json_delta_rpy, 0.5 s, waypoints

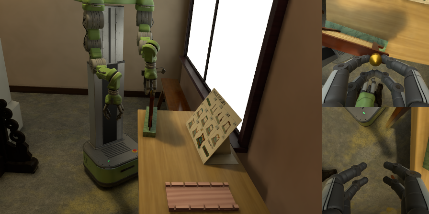R 462 -277 100, 0 0 -100, 68 73 0, 35, tips 18 -25 146, 18 25 147, -18 25 146, -18 -25 146. L 578 -109 268, 2 3 -100, 91 -41 0, 19, tips 20 17 146, 18 -17 145, -18 -6 145, -18 3 146. Base. Camera 1656 -987 842, -67 61 -43, 64 76 8

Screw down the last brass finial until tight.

{"right": {"position": {"x": -0.2, "y": -1.0, "z": -1.1}, "rotation": {"roll": 0.2, "pitch": 0.3, "yaw": 0.4}, "thumb": {"thumb_x": 0.0, "thumb_y": -0.1, "thumb_z": 0.0}, "index": {"index_x": 0.0, "index_y": 0.1, "index_z": 0.1}, "middle": {"middle_x": 0.0, "middle_y": 0.1, "middle_z": 0.0}, "ring": {"ring_x": 0.0, "ring_y": 0.7, "ring_z": 0.0}}, "left": {"position": {"x": 2.8, "y": 0.3, "z": 0.0}, "rotation": {"roll": -0.3, "pitch": 0.1, "yaw": 7.2}, "grip": 0.03, "thumb": {"thumb_x": -1.3, "thumb_y": -24.9, "thumb_z": -12.4}, "index": {"index_x": 5.0, "index_y": 35.0, "index_z": -20.0}, "middle": {"middle_x": 0.0, "middle_y": 33.4, "middle_z": -23.3}, "ring": {"ring_x": 0.0, "ring_y": -34.9, "ring_z": -25.4}}, "base": {"forward": 0.0, "left": 0.3, "turn_left": 0.0}}
